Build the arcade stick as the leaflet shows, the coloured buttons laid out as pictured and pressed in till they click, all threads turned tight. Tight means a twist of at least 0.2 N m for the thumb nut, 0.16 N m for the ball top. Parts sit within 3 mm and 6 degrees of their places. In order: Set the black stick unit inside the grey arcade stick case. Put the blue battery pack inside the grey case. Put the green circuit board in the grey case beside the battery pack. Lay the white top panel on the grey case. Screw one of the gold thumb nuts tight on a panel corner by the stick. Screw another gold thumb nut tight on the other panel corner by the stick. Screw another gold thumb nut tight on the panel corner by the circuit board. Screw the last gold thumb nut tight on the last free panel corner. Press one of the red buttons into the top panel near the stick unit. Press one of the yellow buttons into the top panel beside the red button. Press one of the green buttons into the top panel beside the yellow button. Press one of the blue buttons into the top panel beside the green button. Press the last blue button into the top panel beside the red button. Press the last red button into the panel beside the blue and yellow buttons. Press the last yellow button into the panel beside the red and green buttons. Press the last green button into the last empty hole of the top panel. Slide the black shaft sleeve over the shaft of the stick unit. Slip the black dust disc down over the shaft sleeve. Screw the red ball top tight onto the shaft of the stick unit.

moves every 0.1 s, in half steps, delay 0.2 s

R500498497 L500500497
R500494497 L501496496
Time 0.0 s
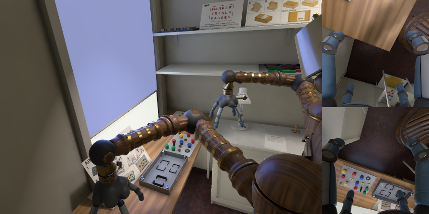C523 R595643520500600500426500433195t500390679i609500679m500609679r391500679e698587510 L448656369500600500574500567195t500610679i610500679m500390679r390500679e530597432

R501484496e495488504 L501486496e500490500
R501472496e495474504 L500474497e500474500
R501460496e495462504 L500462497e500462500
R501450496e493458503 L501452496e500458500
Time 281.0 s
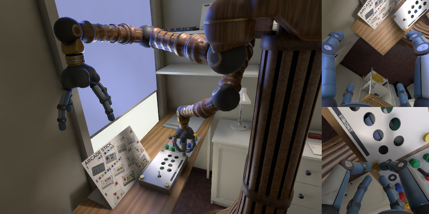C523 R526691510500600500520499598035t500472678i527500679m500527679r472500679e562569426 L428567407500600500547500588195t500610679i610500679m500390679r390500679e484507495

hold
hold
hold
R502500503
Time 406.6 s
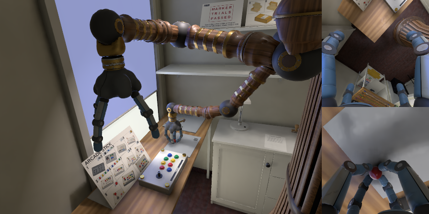C523 R511708568500600500475500403028t500477679i525500679m500525679r477500679e596619509 L467567375500600500547500589195t500610679i610500679m500390679r390500679e523507463

hold
R502478499
R501458494500498500500e493498493
R496446473500488500500
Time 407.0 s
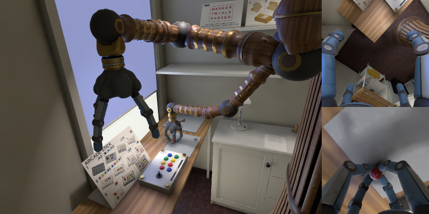C523 R511708568500600500475500403028t500477679i524500678m500525679r477500679e596619509 L467566375500600500547500589195t500610679i610500679m500390679r390500679e523507463

R489444447500478500500
R481456426500470500500
R476474408499462498500
R475482399499458498500
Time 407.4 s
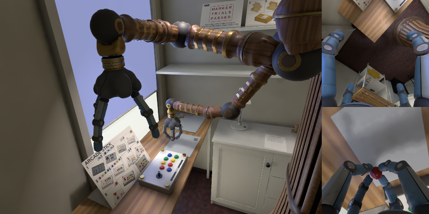C523 R509697560500600500487500401028t500477679i524500678m500525679r477500679e598621505 L467566375500600500546500589195t500610679i610500679m500390679r390500679e523507463

R476484400500458500500
R476486400498458501500
R476484400497458499500
R477482402499460498500
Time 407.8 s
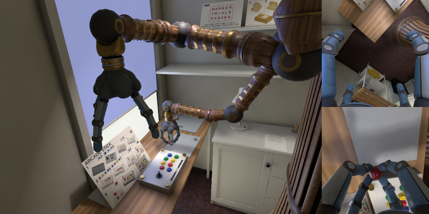C523 R503693539500600501518501402028t500477679i524500678m500525679r477500679e600623498 L467567375500600500547500589195t500610679i610500679m500390679r390500679e523507463

R474482401500460500500
R475484403498458501500e482492474
R477484402497458499500
R476482400497460499500
